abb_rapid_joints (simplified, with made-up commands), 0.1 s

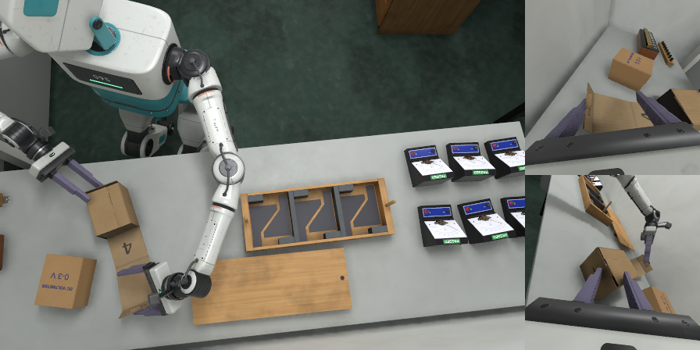R joints 84 57 -98 127 -116 14 -23, 441 2 94, 36 85 -37, 80 -9 59, 50. L joints 87 37 -85 41 -42 69 -51, 688 217 96, 30 -76 -57, -76 -56 33, 110. Torso joints 237. Base. Camera 539 563 1227, -24 -6 -97, -26 97 0
T_ROB_R: MoveAbsJ [83.5,57.5,-97.9,127.3,-116.3,13.9,-23.1], v10, fine, tool0;
T_ROB_R: g_MoveTo 50.5;
T_ROB_L: MoveAbsJ [86.6,37.0,-85.2,40.6,-41.6,69.3,-51.2], v10, fine, tool0;
T_ROB_L: g_MoveTo 110.5;
Set_torso [236.9];
Set_base [0.0,0.0,0.0];

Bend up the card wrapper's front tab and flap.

T_ROB_R: MoveAbsJ [83.8,57.0,-98.5,126.8,-115.4,14.4,-23.2], v50, fine, tool0;
T_ROB_R: g_MoveTo 49.7;
T_ROB_L: MoveAbsJ [82.8,31.2,-83.0,27.3,-38.8,74.1,-57.2], v600, fine, tool0;
Set_base [0.1,0.0,0.0];
